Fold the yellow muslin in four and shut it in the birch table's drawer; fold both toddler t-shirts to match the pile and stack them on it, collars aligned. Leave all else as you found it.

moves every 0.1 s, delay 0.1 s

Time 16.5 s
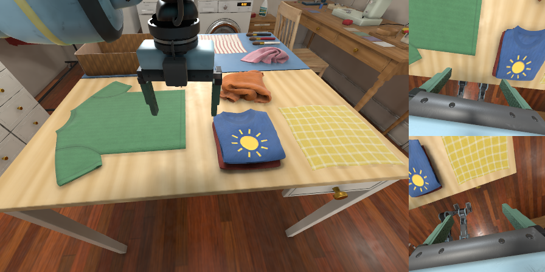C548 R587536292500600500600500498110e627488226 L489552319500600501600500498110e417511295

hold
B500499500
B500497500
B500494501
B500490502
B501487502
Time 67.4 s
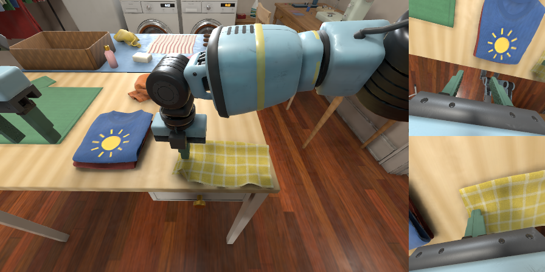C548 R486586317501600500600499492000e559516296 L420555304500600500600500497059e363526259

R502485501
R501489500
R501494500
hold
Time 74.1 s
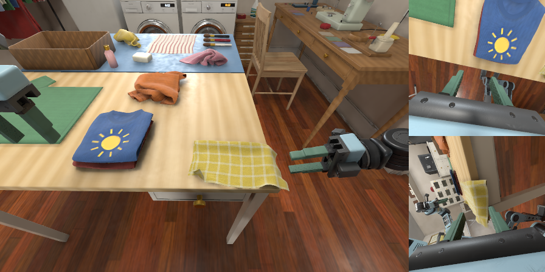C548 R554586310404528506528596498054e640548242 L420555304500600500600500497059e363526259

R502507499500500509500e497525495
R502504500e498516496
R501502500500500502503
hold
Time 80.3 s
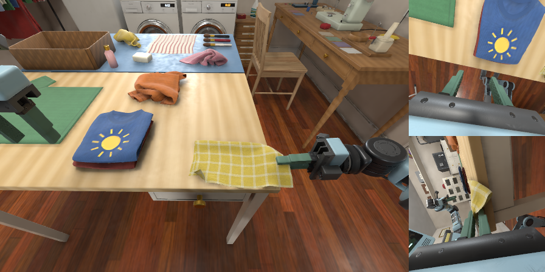C548 R545584310402518506518598499009e636565240 L420555304500600500600500497059e363526259

R494489501499500493500
R492489501499500490500
R492491501500500490500
R494493500500500493500
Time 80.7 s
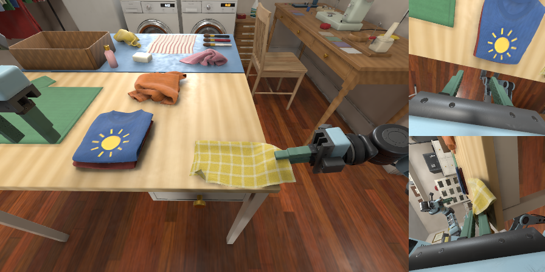C548 R541579310405531506531595498009e637560243 L420555304500600500600500497059e363526259

R497496500500500496500
R499499500
hold
hold
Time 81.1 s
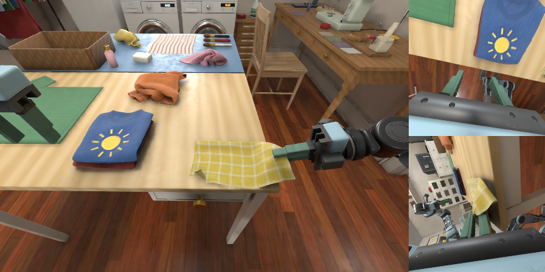C548 R541578310406535506535594498009e636559244 L420555304500600500600500497059e363526259

hold
R498498500499500496500
R496495500499500492500
R494493501500500488500
R493492501500500486500
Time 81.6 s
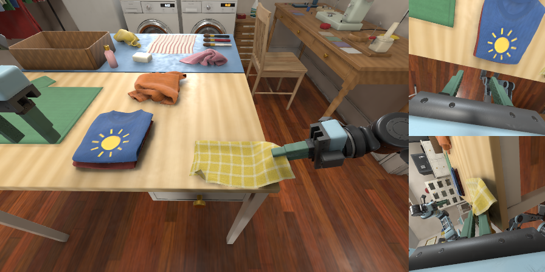C548 R540577310408540505540592497009e636557246 L420555304500600500600500497059e363526259

R493491501499500485500
R492491500499500484500
R492491501499500483500
R492492501499500483500
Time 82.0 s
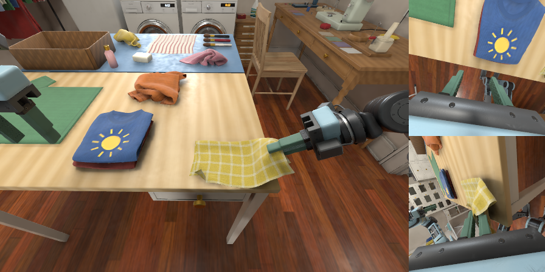C548 R536573311421562505561579496009e632551256 L420555304500600500600500497059e363526259

R492493501499500483500
R492494501499500483500
R492495501500501483500e483481526
R491496501500501484500e480482526
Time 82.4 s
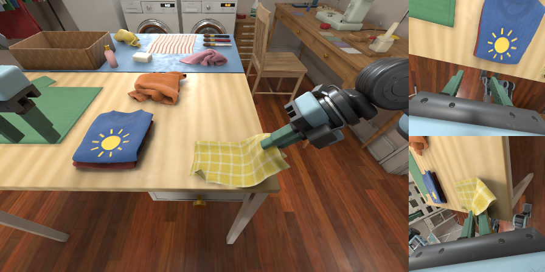C548 R533570311439579503579561495003e626545268 L420555304500600500600500497059e363526259

R491496501499500484500e478484526
R490497501499500483500
R489497501499500483500
R489497501499500483500
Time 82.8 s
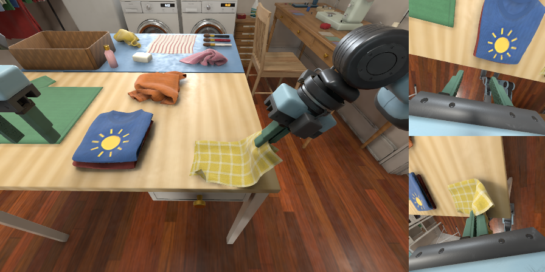C548 R528569311461592503592540494003e615538279 L420555304500600500600500497059e363526259

R489497501499500484500
R488497500500500484500
R488499500500500484500
R488500501499500484500
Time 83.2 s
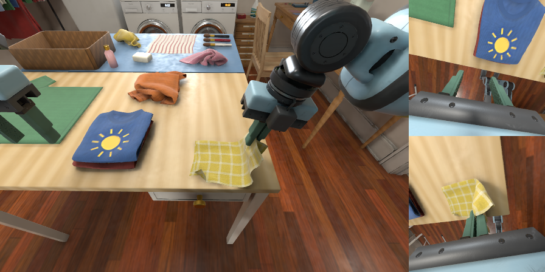C548 R523567312484599501598516493003e601531288 L420555304500600500600500497059e363526259

R488501501499500484500e463481515
R487503500499500484500e463478512
R486505500499500484500e462477509 Le500498499
R486507501500500484500e460477507
